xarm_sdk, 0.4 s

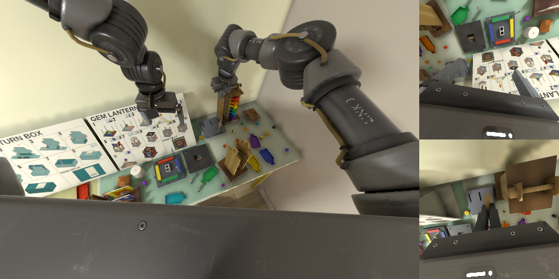R 693 -24 223, 19 9 -98, 46 -89 1, 5. L 440 182 310, 0 0 -100, 0 100 0, 110. Base. Camera 120 5 710, 53 3 -85, 5 -100 0
right.set_servo_cartesian([692.9, -24.2, 222.9, 179.5, -12.2, 27.3])
right.set_gripper_position(39)
left.set_servo_cartesian([440.2, 182.2, 309.7, -180.0, -0.1, -179.8])
left.set_gripper_position(850)
base.move(0.0, 0.0, 0.0)

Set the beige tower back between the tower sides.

right.set_servo_cartesian([625.7, -72.8, 252.7, 179.8, -12.0, 53.4])
right.set_gripper_position(0)
left.set_servo_cartesian([439.8, 181.0, 310.1, -180.1, -0.1, -179.8])
base.move(-0.1, 0.0, 0.0)
